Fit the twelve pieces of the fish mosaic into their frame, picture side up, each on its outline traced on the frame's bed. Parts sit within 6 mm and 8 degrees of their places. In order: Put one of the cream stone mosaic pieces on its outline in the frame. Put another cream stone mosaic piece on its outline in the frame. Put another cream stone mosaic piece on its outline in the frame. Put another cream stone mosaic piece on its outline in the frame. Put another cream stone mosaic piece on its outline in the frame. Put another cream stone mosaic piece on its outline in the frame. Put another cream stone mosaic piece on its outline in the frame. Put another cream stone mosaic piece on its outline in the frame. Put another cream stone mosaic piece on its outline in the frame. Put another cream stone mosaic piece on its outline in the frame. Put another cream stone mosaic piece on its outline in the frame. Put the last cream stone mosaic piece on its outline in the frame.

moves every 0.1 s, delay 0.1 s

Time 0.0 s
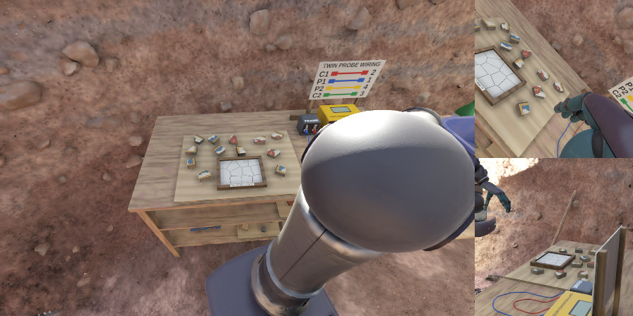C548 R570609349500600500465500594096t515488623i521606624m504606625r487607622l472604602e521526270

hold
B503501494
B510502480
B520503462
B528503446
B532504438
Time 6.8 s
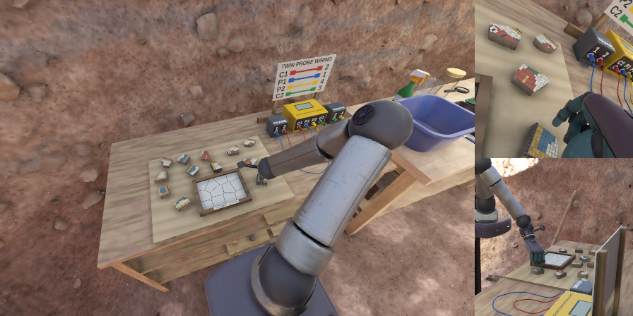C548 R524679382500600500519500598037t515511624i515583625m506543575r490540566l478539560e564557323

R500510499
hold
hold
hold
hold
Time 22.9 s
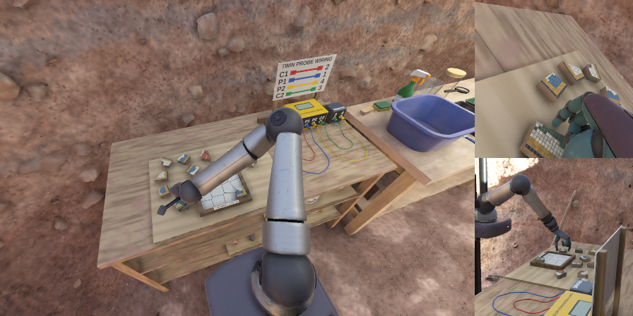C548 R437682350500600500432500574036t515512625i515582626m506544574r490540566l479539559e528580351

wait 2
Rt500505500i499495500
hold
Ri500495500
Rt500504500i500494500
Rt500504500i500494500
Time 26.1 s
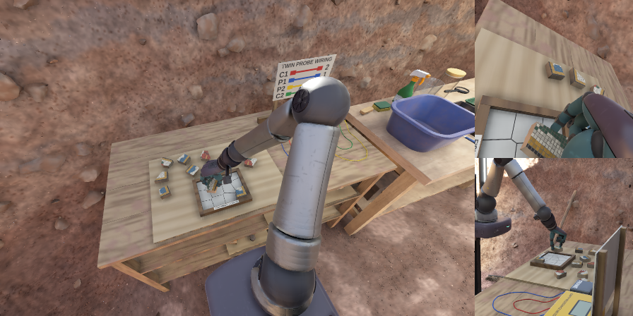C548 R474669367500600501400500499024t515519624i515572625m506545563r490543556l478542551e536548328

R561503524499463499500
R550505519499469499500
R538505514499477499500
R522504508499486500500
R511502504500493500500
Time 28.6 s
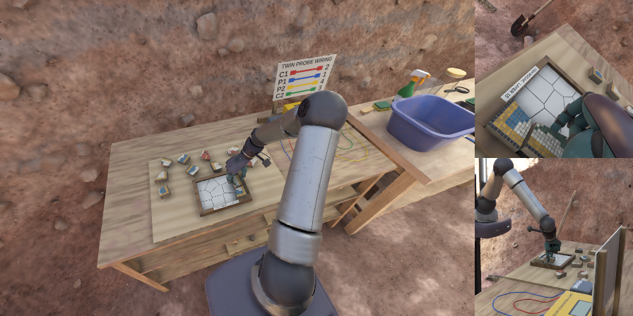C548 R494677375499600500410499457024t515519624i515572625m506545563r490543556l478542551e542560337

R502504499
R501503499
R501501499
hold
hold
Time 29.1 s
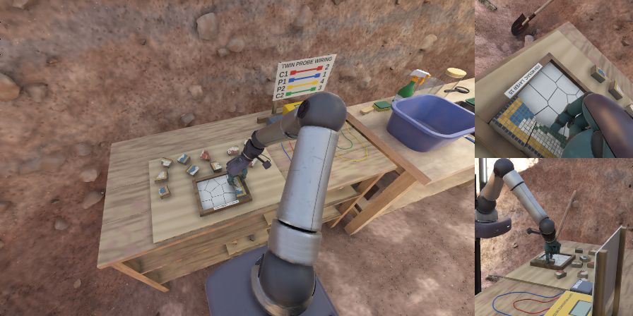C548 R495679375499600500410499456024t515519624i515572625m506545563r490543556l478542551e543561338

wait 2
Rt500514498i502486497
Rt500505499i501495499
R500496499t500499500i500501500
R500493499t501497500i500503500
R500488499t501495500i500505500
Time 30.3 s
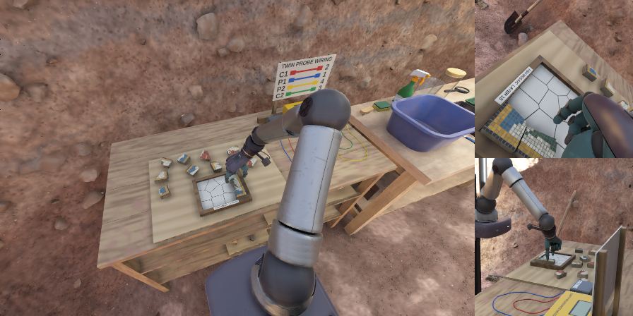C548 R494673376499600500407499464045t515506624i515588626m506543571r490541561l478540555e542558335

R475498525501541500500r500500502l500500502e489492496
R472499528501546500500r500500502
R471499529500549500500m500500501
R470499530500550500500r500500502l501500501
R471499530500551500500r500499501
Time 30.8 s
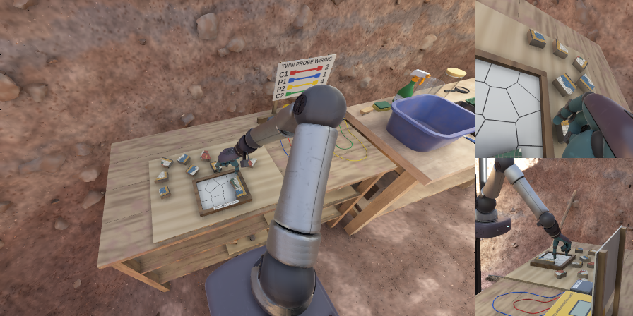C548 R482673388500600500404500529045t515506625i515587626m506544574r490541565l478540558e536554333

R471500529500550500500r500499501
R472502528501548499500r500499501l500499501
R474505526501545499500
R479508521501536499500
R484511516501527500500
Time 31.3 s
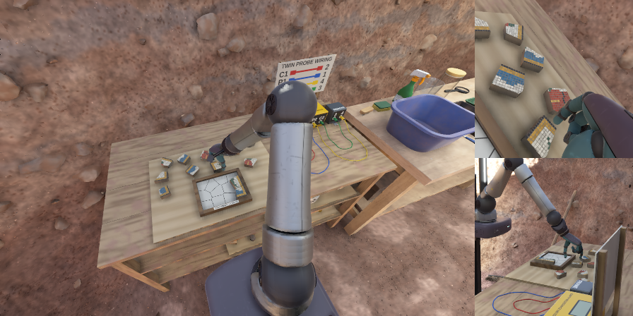C548 R471674399500600499442501581045t515506625i515587626m506544574r490540566l478539560e519553334

R491511509501516500500
R496510504
R500506501
hold
hold
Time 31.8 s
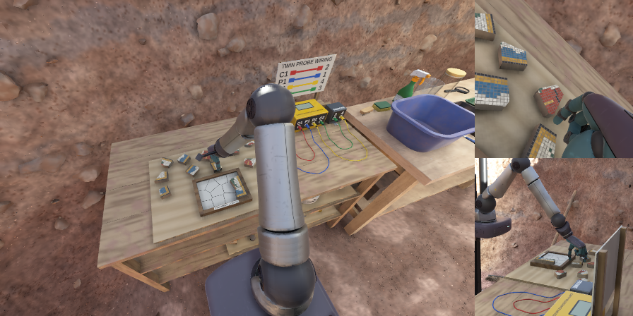C548 R468678402500600500454500589045t515506625i515587626m506544574r490540566l478539560e514555336

hold
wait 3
R502500499
hold
hold
hold
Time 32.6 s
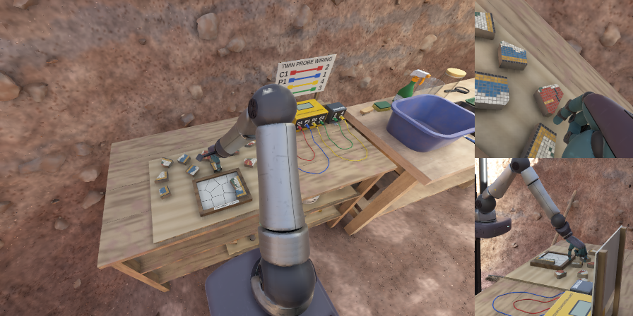C548 R469678402500600500454500589045t515506625i515587626m506544574r490540566l478539560e515556336

hold
R500505500
R500510500
R500512500
R501510499
hold
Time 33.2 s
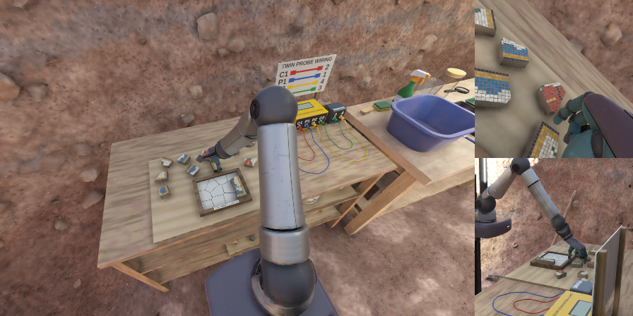C548 R468681402500600500454500589045t515506625i515587626m506544574r490540566l478539560e517558339

R501502499
hold
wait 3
Rt500504500i500497500
hold
Rt500504500
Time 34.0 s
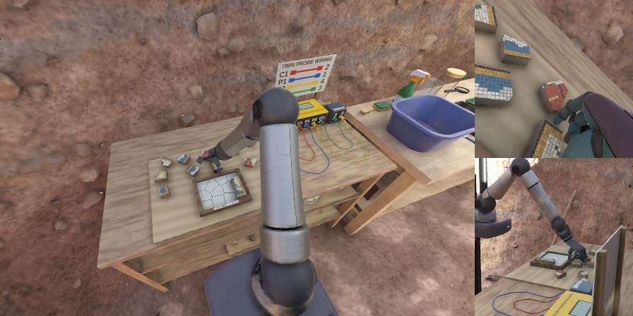C548 R468682402500600500454500589041t515508625i515585626m506544574r490540566l478539560e518559339

Rt500504500i500497500
Ri500497500
Rt500503500i500496500
Rt500503500i500496500
Rt500503500i500496500
Rt500499500i500500499
Rt501506499i501493499m500500499r500500499l500501499
Rt501514498i501486498m500500497r500500497l501500497
Rt501519497i502481497
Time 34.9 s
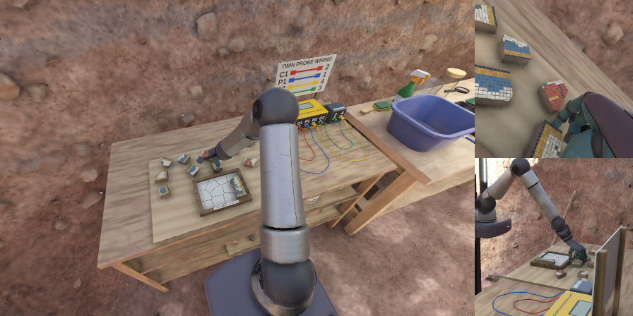C548 R468682402500600500454500589034t515513624i515580625m506544574r490540566l478539559e518559339

R501497499m500500497r500500497l501501497
R501493499t501520497i502480497m500500497r500500497l501501497
R501487499m500500497
R501480499m500500497r500500497l500500498
R502475498500503500500m500500497r500500497l500500498
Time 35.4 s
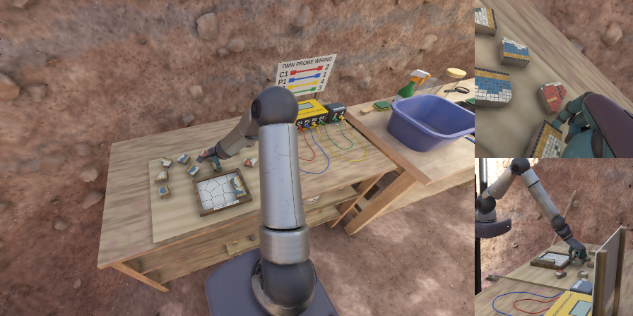C548 R469679402500600500454500589032t515514624i515578625m506544568r490540561l479540555e515556337

R504473497500507500500
R506476495500512500500m500500497r500501497l500501498
R507482494500516500500
R508488493500518500500
R509493493500518500500m500501498r500501499l500501499
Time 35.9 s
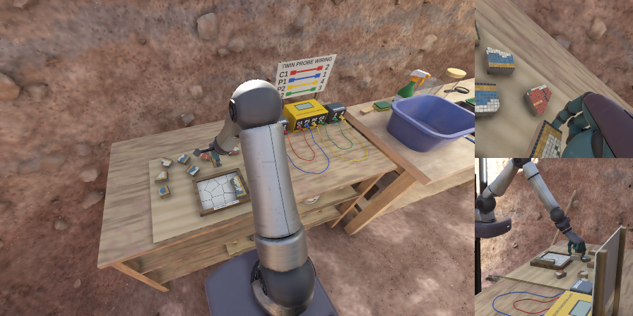C548 R470671401500600500468500595032t515514624i515578625m506544565r490541557l479541552e502548326

R510495493500518500500e442501470
R510496493500520500500e424510462
R510496492500522500500r499501499
R510497491501524499500
R513497491501526499500
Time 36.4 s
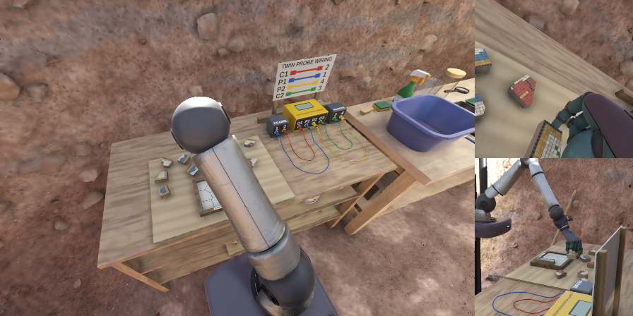C548 R474670397499600499497501600033t515514624i515578625m506545563r490542556l478542551e474553311

R515498490501531499500
R518497489501536500500
R519497487501541500500
R520496487501545500500
R521497486501547499500e460584471
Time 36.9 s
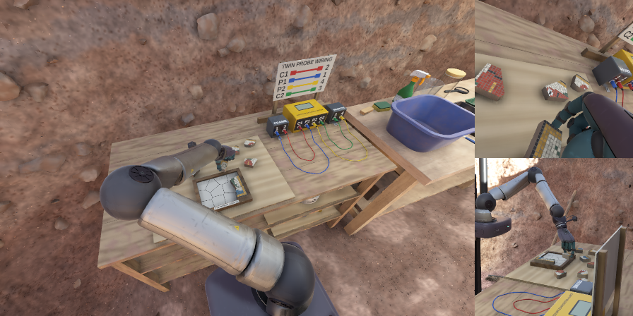C548 R481670393499600499545501589033t515514624i515578625m506545563r490542556l478542551e445579292

R522497486500548499500e473574482
R521500485500546499500
R520502486500543500500
R517505488500536500500
R514505492500527500500
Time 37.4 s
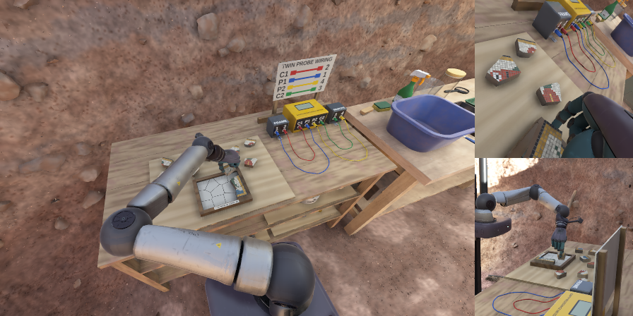C548 R488670387500600500589500546033t515514624i515578625m506545563r490542556l478542551e438603289

R509504495500516500500
hold
hold
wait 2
R501501499
R501503499501501500500
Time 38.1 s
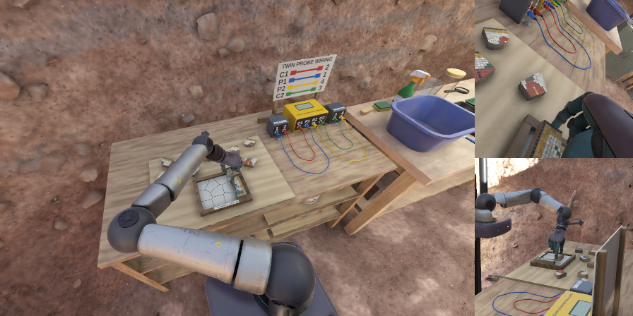C548 R490671386500600500594500533033t515514624i515578625m506545563r490542556l478542551e438605291

R501507499
R501509499
R501510499e499509499
R502509498e499510499
R502509498e499507498
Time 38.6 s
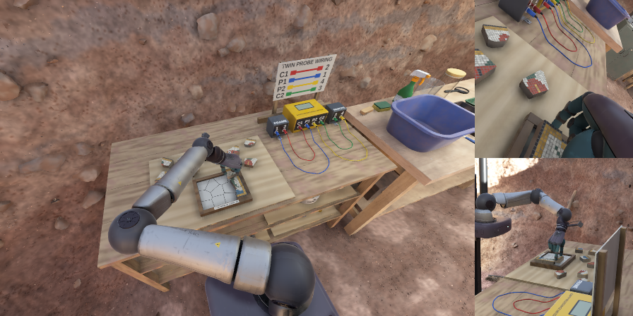C548 R490674386500600501595499532033t515514624i515578625m506545563r490542556l478542551e438607291

R502509498e500507501
R502508500e500504501
R503507501
R503505501
hold
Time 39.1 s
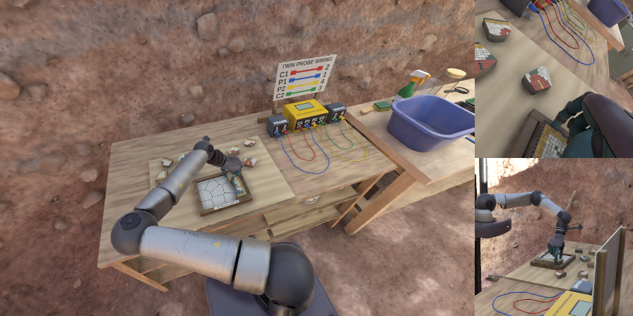C548 R491678386500600501595499532033t515514624i515578625m506545563r490542556l478542551e438610291

R502501500
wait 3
Rt501510499i501490499
Rt500499500i500499500
R501496499t500498500i500502500
R501493499t500496500i500504500
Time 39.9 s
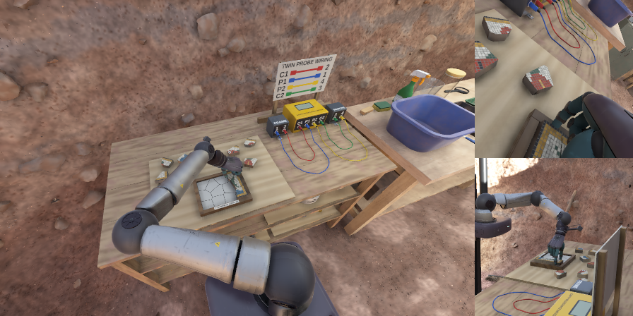C548 R491679386500600501595499532035t515512624i515579626m506545563r490542556l478542551e438610292

R501488499t500494500i500507500m500499503r500499502l500499501
R500485500500499500500t500495500m500499506r501497503l500500503
R494486501500496500500t500498500r500499506l500499503
R484488503500493500500i500501500m500500506l501498506
R469493506500487500500m500500506r500500504e498496489
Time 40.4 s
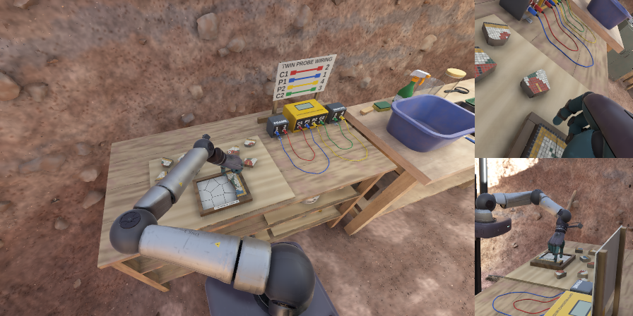C548 R490674386501600501594499535043t515507624i515586626m506544569r490540560l478541554e437607290

R455496508500481500500r500500502l500500503e497496484
R444498510500475500500r500500502l500500502e497497483
R437499511500472501500r500500502e497496483
R434499512500471501500r500500502
R433500512500471501500r500500502l501500501
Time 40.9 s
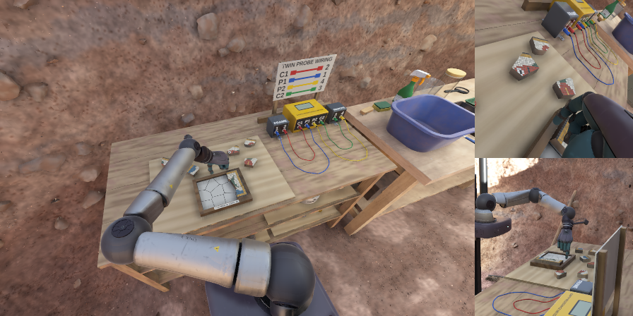C548 R470673390500600500580499561042t515508624i515586626m506544574r490540565l478539559e436605284

R435502512500472500500
R440505511500474500500
R453508509500479500500
R466511506500485501500e500505503
R481511503500491501500
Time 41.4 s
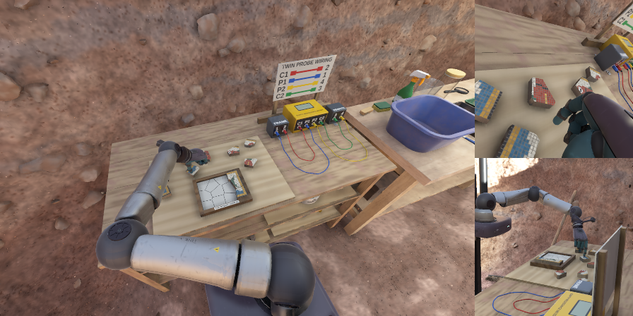C548 R446675395501600500555500584042t515508624i515586626m506544574r490540566l479539560e437604283

R492510501
R498506500
hold
hold
hold
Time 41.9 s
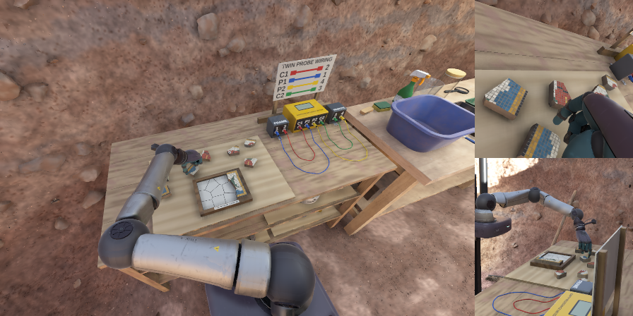C548 R441678395500600500548500588042t515508624i515586626m506544574r490540566l479539560e436605284

R502505499
R502511499
R501513500
R501509500
R501504500
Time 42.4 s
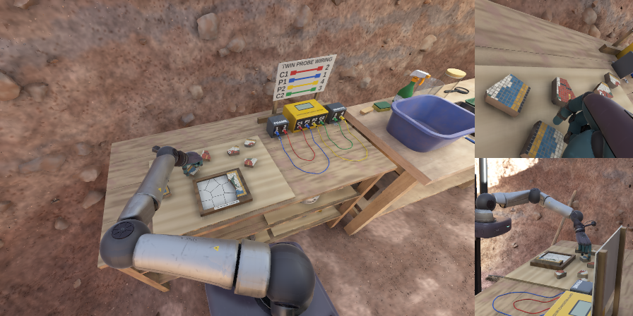C548 R441682395500600500548500588042t515508624i515586626m506544574r490540566l479539560e436607284

hold
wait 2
Rt500505500i500496500
hold
Ri500496500
Rt500504500i500495500
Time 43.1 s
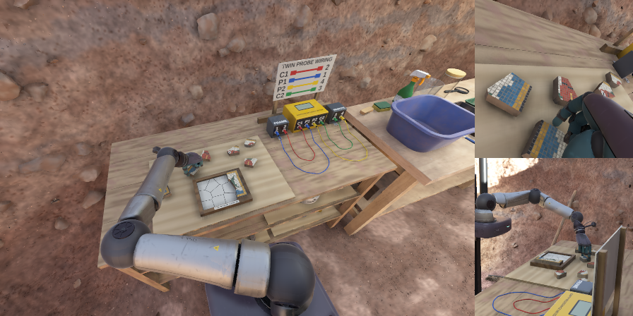C548 R441682395500600500548500588036t515512624i515582626m506544574r490540566l479539560e436607284

Ri500495500
Rt500503500i500495500
Rt500504500i500495500
hold
Rt500511499i501489499m500500498r500500497l500500498
Rt501518497i502483496m500500497
R501497499t501519497i502482496m500500497r500500497l501500497
R501493499500501500500t501521497i502480496m500500497r500500497l501500497
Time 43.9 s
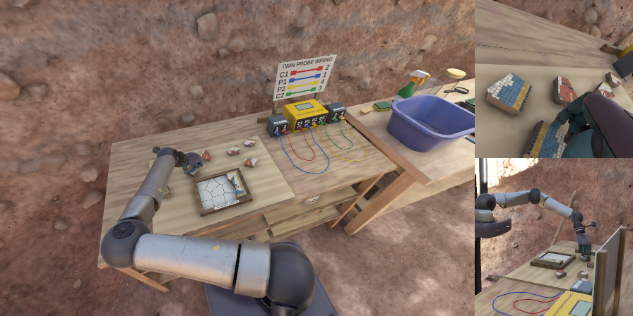C548 R441682395500600500548500588030t515515624i515577625m506544572r490540564l479539558e436607284

R501486499m500500497r500500497
R501479500m500500497r500500497l500500498
R503475498500497500500m500500497r500500497l500500498
R506473495500491500500e502476493
R510474489500482500500m500500497r500501497l500501498e504463487
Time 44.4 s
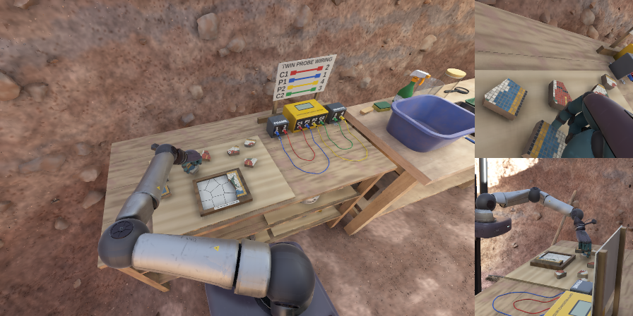C548 R442676395500600500547500588030t515516625i515577625m506544567r490540560l479540554e437602283

R516478482500472500500
R519484478500466500500m500500497l500501498
R520492477500465500500
R519497479500466500500m500501498r500501499l500501499
R516499481500469500500
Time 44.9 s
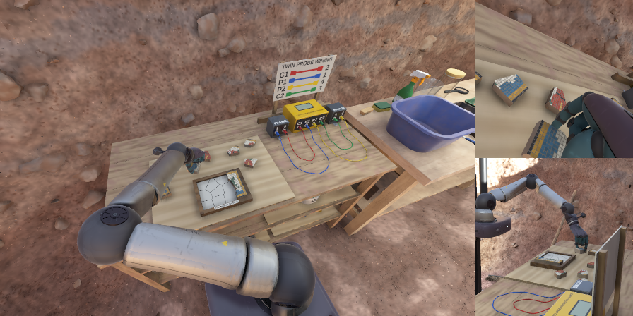C548 R447670388500600499509501600030t515516625i515577625m506544564r490541557l478541552e446573285

R513498485501475500500
R511499488501481499500t502520496r499501499l500501499
R508499489500485499500
R507500490500487499500
R506497491500487500500
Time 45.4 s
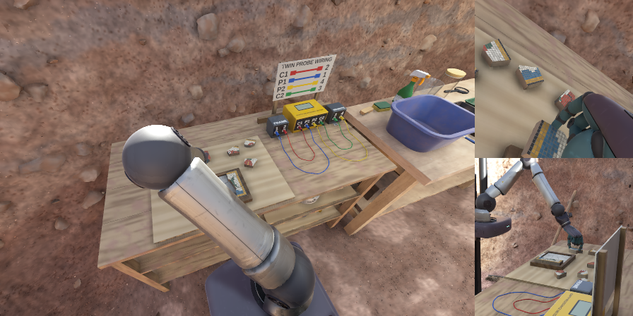C548 R452670383500600500478501598030t515516625i515577625m506545563r490542556l478542551e474548305

R506495492501487501500
R506495492500487501500
R507498490500485501500
R510499487500479501500
R514499484500473501500
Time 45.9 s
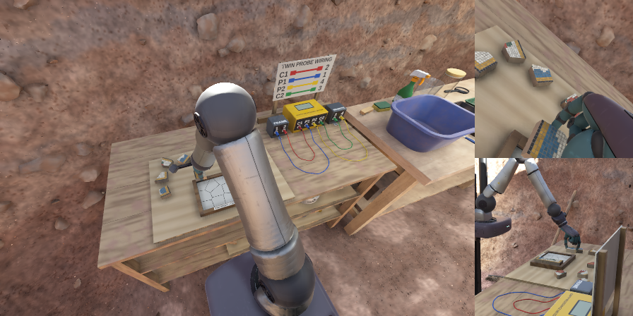C548 R454670379501600500460500592030t516516624i515577625m506545563r490542556l478542551e498543318

R517498481500468501500
R519498477499463500500
R520498474499459500500
R522498473500455501500
R525499471500452501500
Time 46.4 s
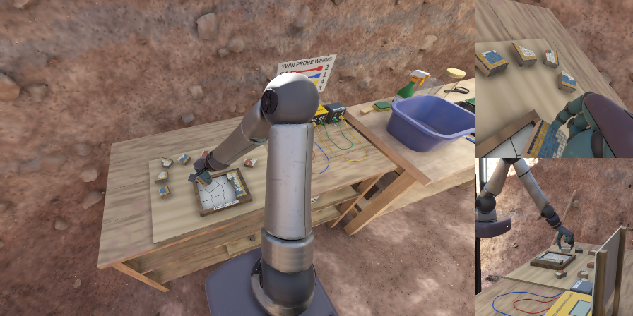C548 R461670371501600500422501562030t516516624i515577625m506545563r490542556l478542551e530547327

R526499470500450501500
R526499469499450501500
R525501470499451501500
R523504472499455500500e532525507
R519506477499463500500e519520507
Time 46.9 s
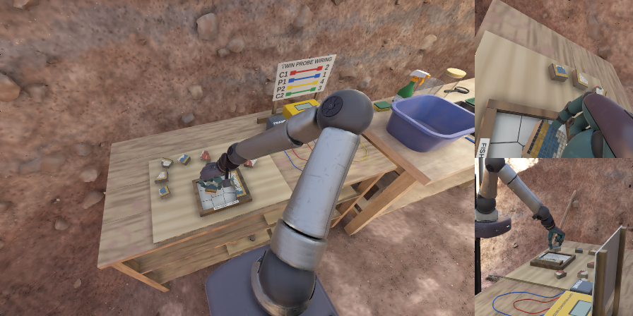C548 R470669359500600501400500499030t516516624i515577625m506545563r490542556l478542551e554558330

R514506482499472500500
R508504488499483500500
hold
R502500497
hold
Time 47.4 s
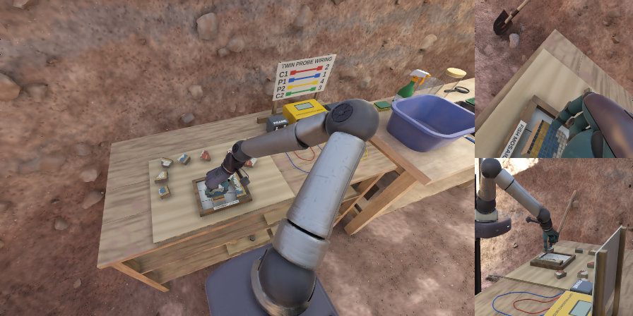C548 R475671354500600500405500467030t516516624i515577625m506545563r490542556l478542551e557561332

hold
R501507499499499500500
R501514499499498500500
R501517499
R501515499
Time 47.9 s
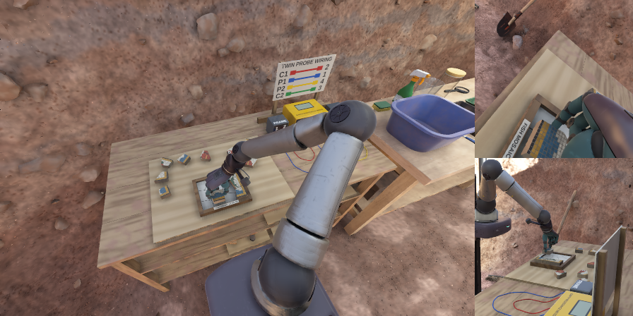C548 R475675354500600499406500466030t516516624i515577625m506545563r490542556l478542551e557564334

R500511499
R501509498
R501506498t500519496r500501500
R501503498
hold
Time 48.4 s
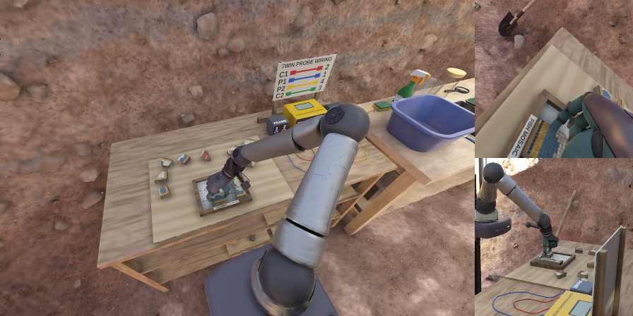C548 R476679353500600499406500466030t515516624i515577625m506545563r490543556l478542551e557567336

R500500499
hold
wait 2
Rt501515498i501485498
Rt500505500i500495500
R500496499t500499500i500501500
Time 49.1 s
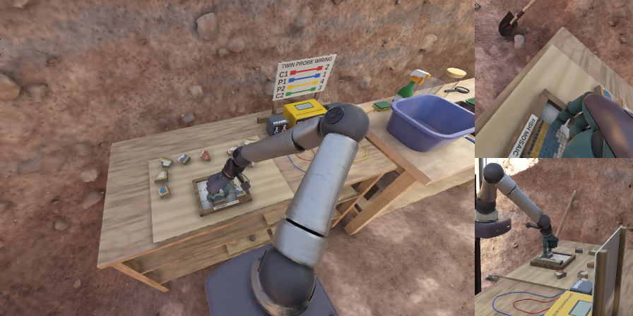C548 R476679353500600499406500466031t515515624i515578626m506545563r490543556l478542551e557567336

R500493499t500497500i500503500
R500488499t500495500i500505500
R499485499t500494500i500506500m500499505r500498504l500498503
R493486500501499500500t500496500i500504500m500498507r500499504l501497505
R483488502t500499500m500498508r500498507l501497505
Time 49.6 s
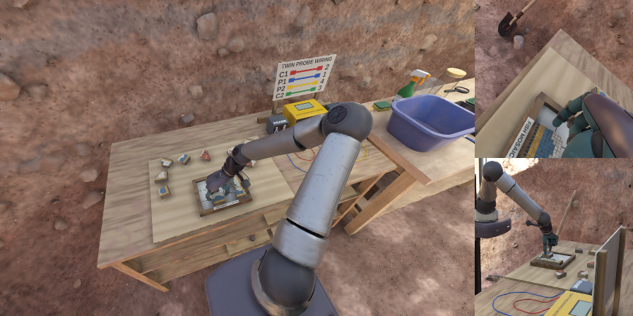C548 R475675354500600500406500466040t514509624i515584626m506544567r490541559l478540553e557564334

R468493505500497500500m500500506l501499505
R454496508500497500500t501501500m500501504r500500504
R442499509500496500500m500501503r500500502l500500503
R435499510500496500500r500500502
R432499510500496500500
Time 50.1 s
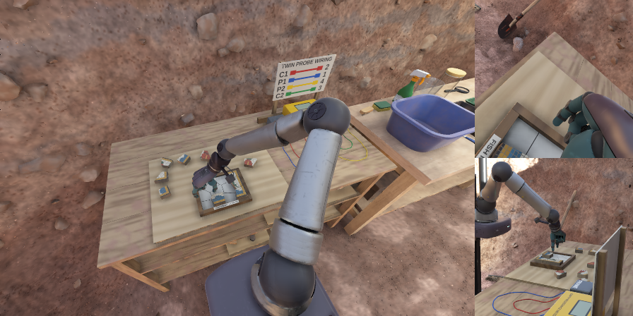C548 R457673357500600500408500461039t515510624i515584626m506544574r490541564l478539559e543566341

R431499510500496500500r500500502
R430499511501495501500
R431499510501495501500
R434502510501496501500
R440505509501496500500
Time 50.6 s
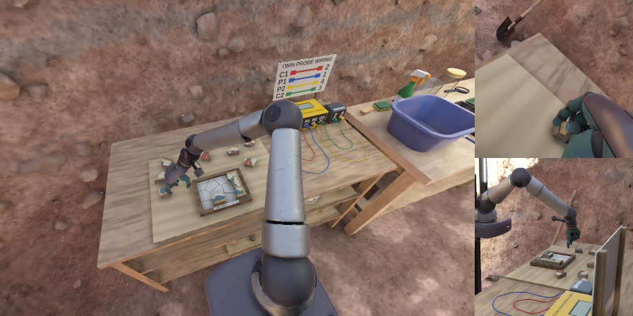C548 R431673361500600500410500456039t515510624i515584626m506544574r490541566l478539559e525572348

R451509508
R465511505
R480511503500499501500
R492510501
hold
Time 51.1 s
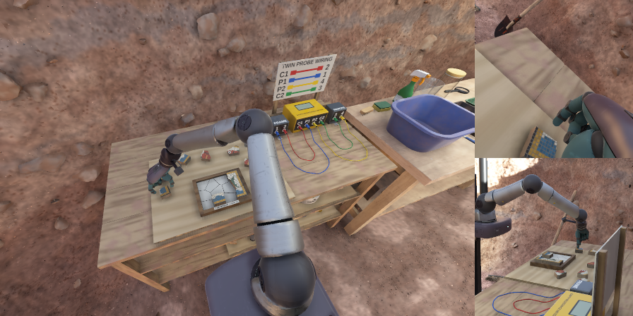C548 R414678364500600500412500453039t515510624i515584626m506544574r490541566l478539559e507581351

hold
hold
hold
R502506500t500502500i501499500
R502511500t500508500i501493500m500500499r500500498l501500499
R502513500t500502500i501498500m499500500r500499500l501500500
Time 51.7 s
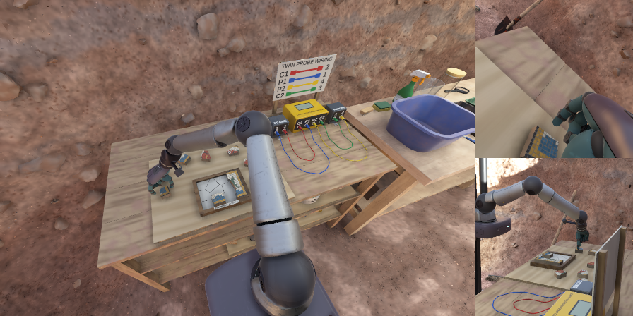C548 R414679364500600500412500453038t515510624i515584626m506544574r490541566l478539559e507582351

R501510499501500500500t500509499i500491499m500500498r500500498l501500499
Rt500499500i500501500m500500501r500500501l500500501
hold
R501500499500500500500
Rt500498500
